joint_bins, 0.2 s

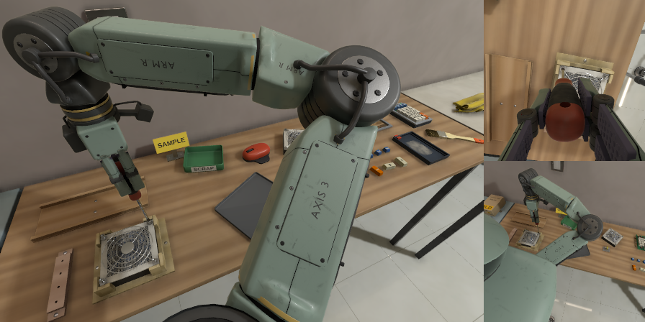R joints 55 117 -68 117 -56 96 146, 589 84 206, 0 0 -100, -97 -23 0, 31. Torso joints 606. Base. Head -20 44. Camera 233 -28 539, 68 -25 -69, -34 -94 0

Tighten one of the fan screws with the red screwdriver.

122 116 135 125 121 141 83 46 128 128 128 128 128 128
